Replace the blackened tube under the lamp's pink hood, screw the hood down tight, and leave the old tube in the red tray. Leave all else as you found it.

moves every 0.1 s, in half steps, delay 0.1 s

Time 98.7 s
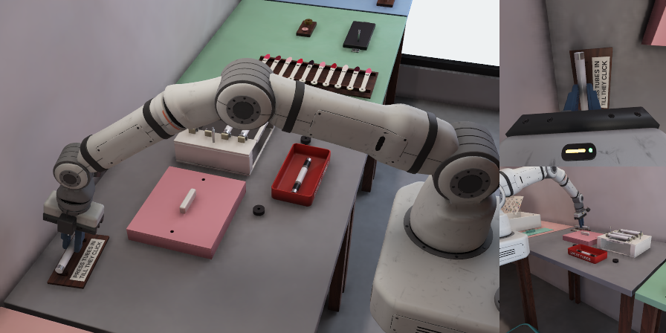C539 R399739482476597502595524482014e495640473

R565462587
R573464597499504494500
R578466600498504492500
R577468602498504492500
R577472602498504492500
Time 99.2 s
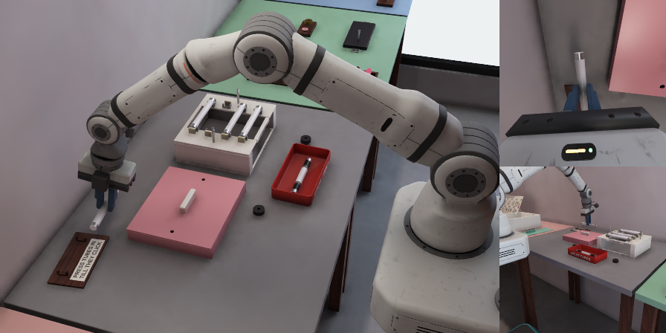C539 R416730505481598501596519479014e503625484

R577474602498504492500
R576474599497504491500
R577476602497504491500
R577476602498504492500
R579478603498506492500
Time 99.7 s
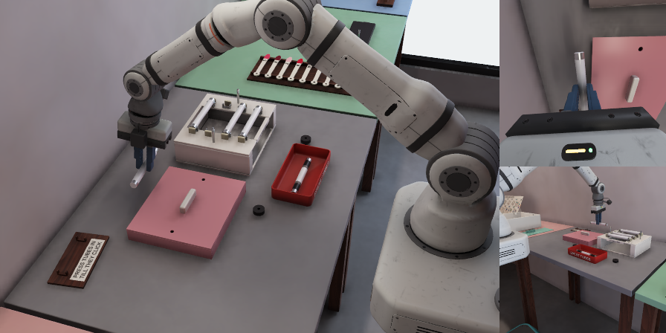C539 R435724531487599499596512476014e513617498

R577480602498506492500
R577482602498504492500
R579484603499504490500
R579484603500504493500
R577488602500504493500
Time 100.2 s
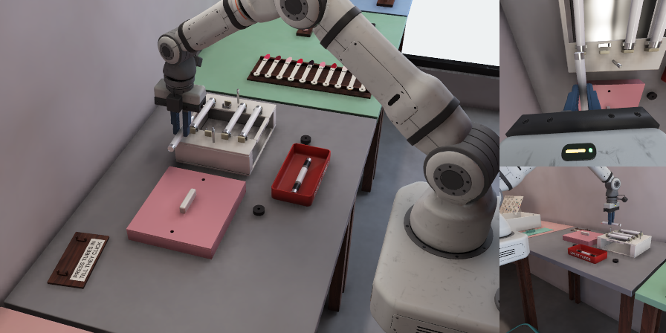C539 R454719558495600498596505472014e522614511

R577492602499504494500
R575498598499504494500
R561508582500502496500
R543520559
R522526528
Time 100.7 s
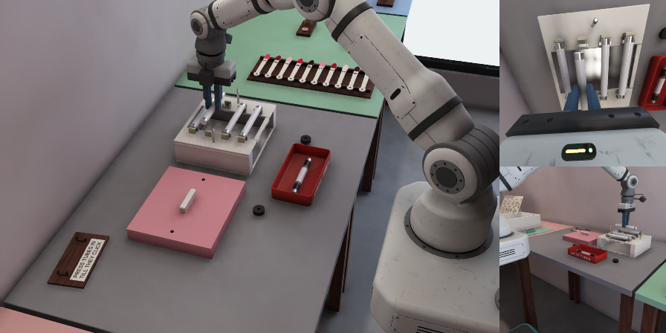C539 R472719582499600498595501469014e530617523

R508524510
hold
hold
R498500499
hold
R500500500
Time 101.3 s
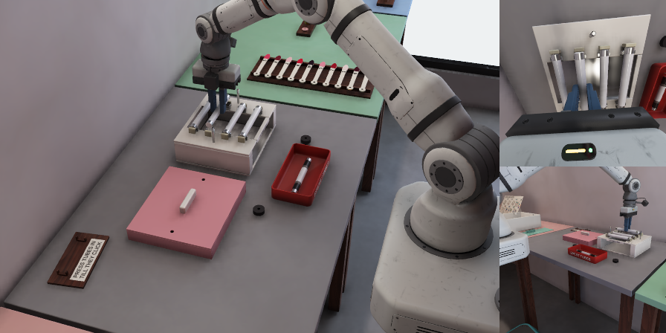C539 R473723584499600498595500469014e531620526

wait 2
R500504500
R500510500500502500500
R500514500
R500514500
R500516500
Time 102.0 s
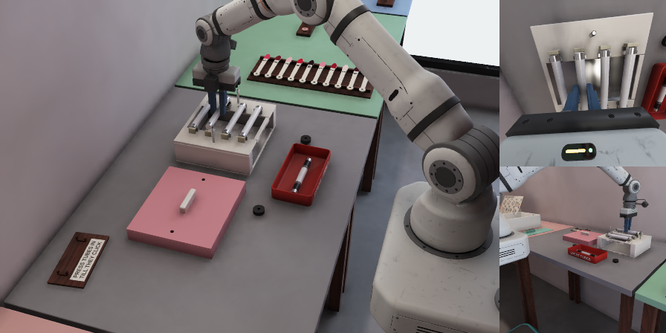C539 R473725584499600498595500468015e530621527

R500518500
R500514500
R500512500
R500516500
R500520500501500498500
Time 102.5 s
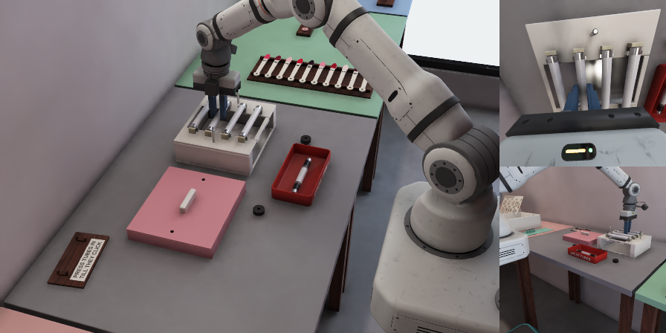C539 R473728584499600498595501468015e530622527

R500526500
R500530500
hold
hold
hold
R500522500
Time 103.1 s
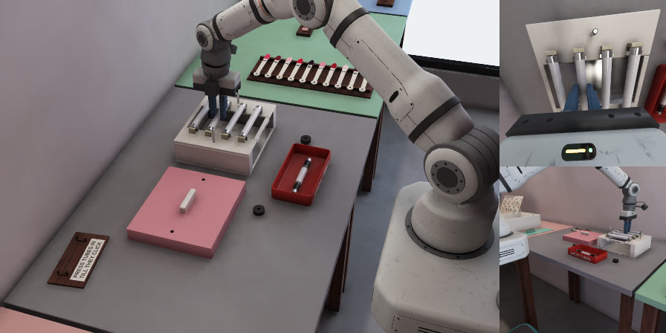C539 R473728584499600498595501468014e529623527

R500512500
R500504500
R500496500
R500494500
hold
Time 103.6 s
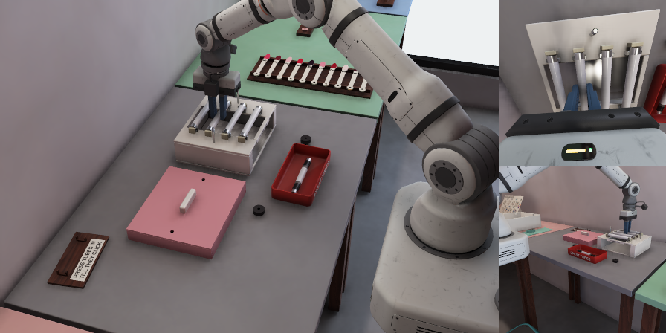C539 R473728584499600498595500468014e530622527

hold
R499496502
R499498502500500500512
hold
hold
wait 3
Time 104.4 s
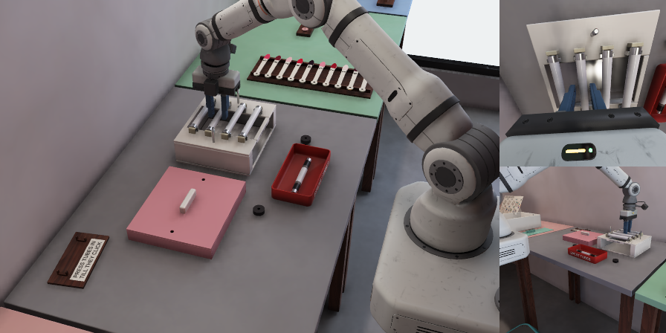C539 R473727584499600498595500468026e529622527

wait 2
R502494501
R502486501
R502476501
R499468497
R497450486
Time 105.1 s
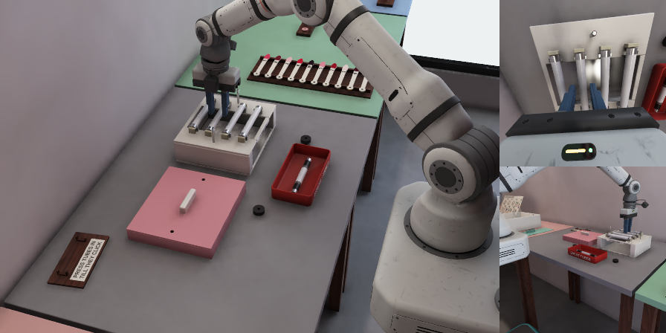C539 R473724584499600498595500468026e530621527

R493438470500500500503
R486444434
R478464398501500498500
R471490375
R469510368
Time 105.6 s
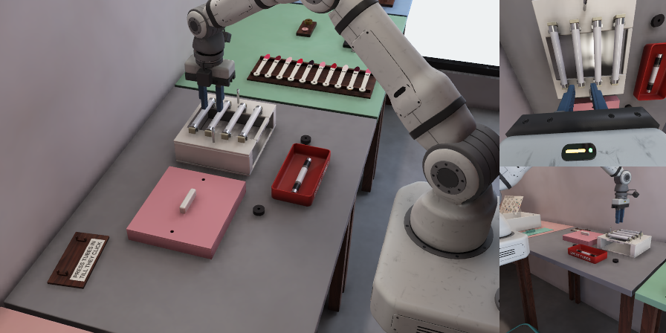C539 R470713568499600499595500468029e532610518

R470526369500500500500
R472534370500500500503
R472540373
R471546375500500500500
R473548380
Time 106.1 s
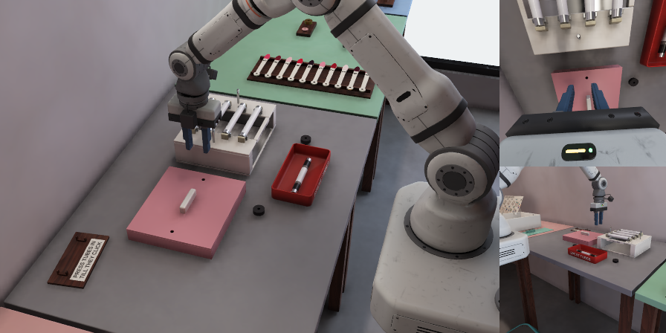C539 R463721535500600500595500468032e527603502

R475548391
R483540420500500500500
R489530450
R496514476
hold
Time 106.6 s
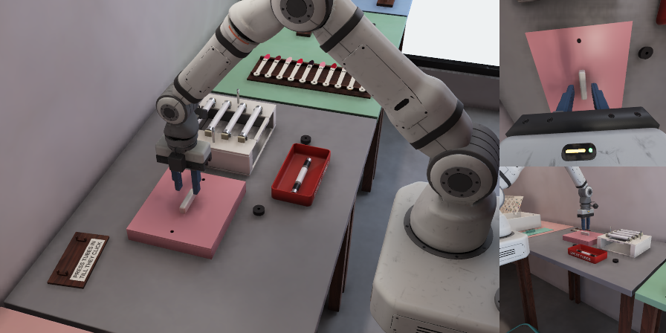C539 R458731514500600500595500468032e520605491

R500498500
hold
hold
hold
R498510499500500500496
R497522498
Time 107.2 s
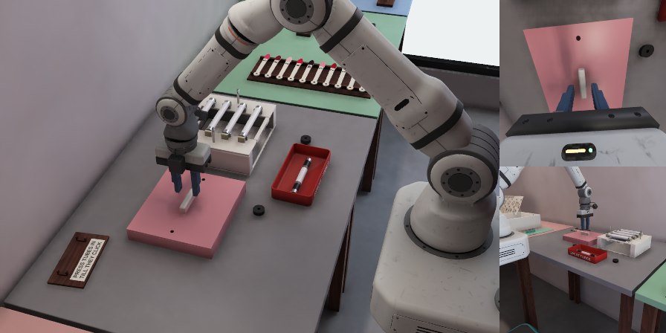C539 R458731514500600500595500469032e519605491

R498530496
R501528498
R503524499
R502520501
R500514500
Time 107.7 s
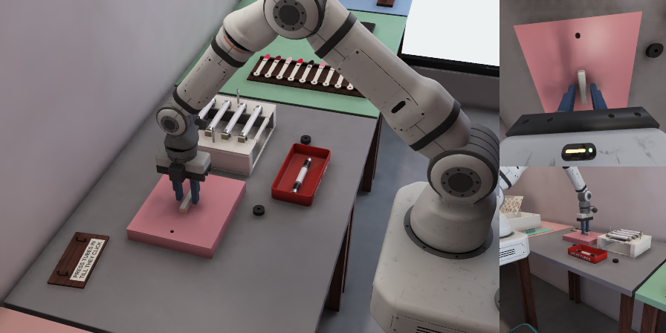C539 R458737513500600500595500469028e517609492

hold
hold
R500498500500498500471
hold
R500500500500500500500
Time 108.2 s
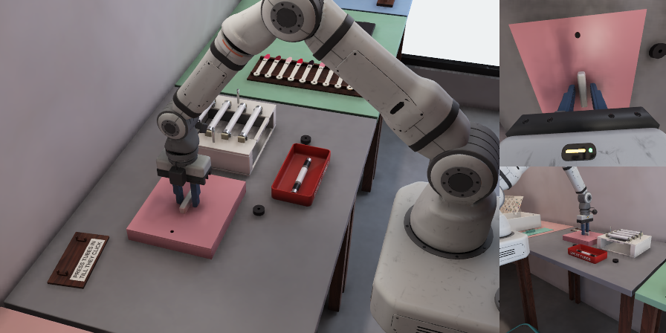C539 R458739513500600500595500469027e516610492

hold
hold
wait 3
R500490500
R500476500
R500452504
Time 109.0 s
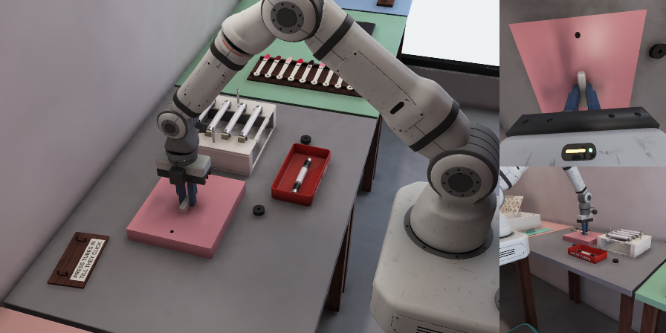C539 R458738513500600500595500469013e516610492

R503428509
R508402524
R515390540
R519392562
R524404577
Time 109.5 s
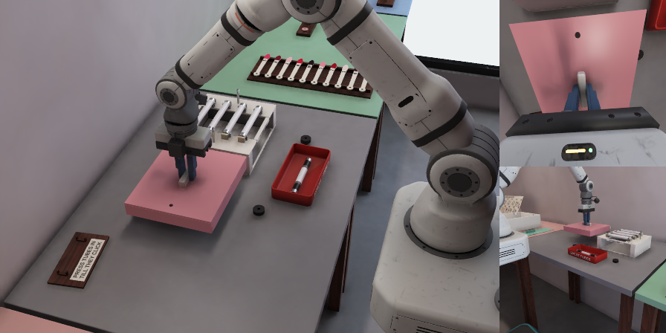C539 R459719518500600500595500469013e525600491

R529420592
R534434603
R536450611
R537462616
R537476619
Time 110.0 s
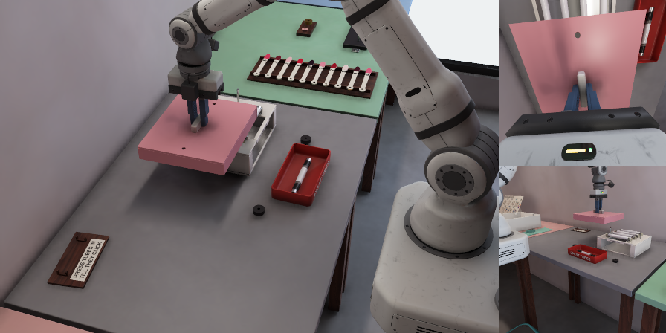C539 R467700542500600500595500469013e535595499

R538488622
R539506620
R538522615
R531544596
R521560571
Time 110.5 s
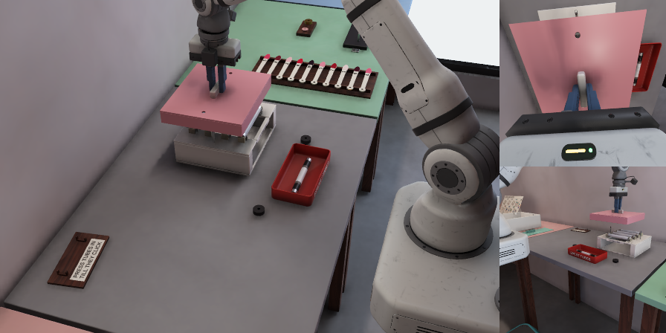C539 R476699572500600500595500469013e537602514

R511564535
R504556512
R501542498
R499532497
R498516499
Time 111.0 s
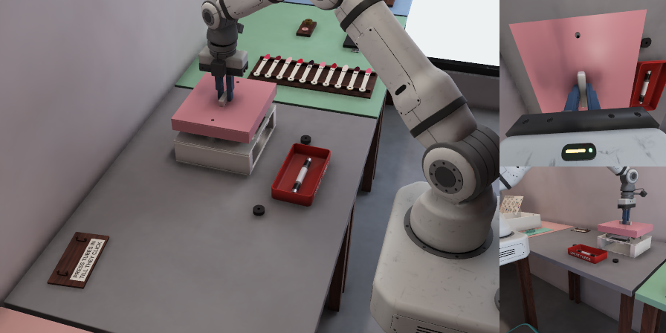C539 R479714582500600500595500469013e535611522

hold
hold
hold
hold
R501504498
R501510498
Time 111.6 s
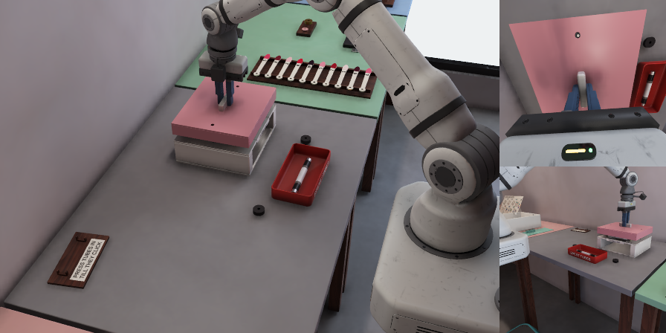C539 R478716582500600500595500469013e535612523

R500516500
R500516500
R500514500
R501510498
R500506500
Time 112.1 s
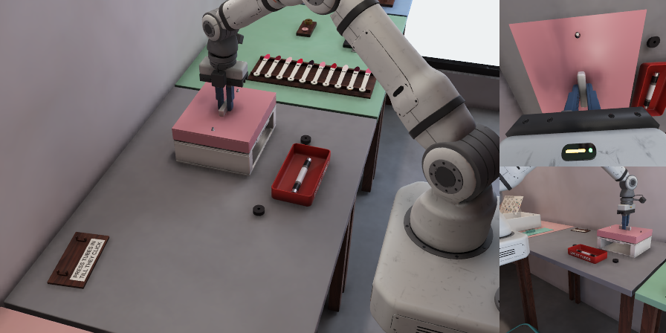C539 R478720582500600500595500469013e534614524

hold
hold
hold
R501500498500500500517
hold
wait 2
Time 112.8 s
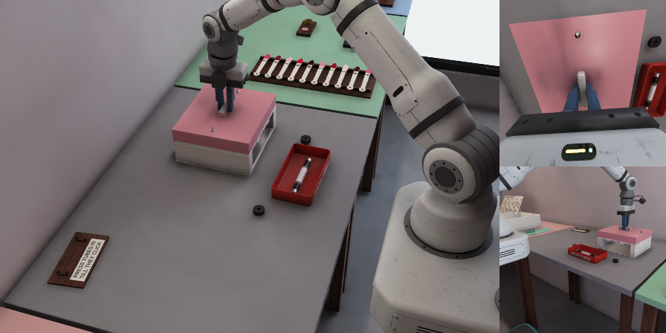C539 R478721582500600500595500469019e533614524

hold
hold
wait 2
R500492500
R500484500
R500476500
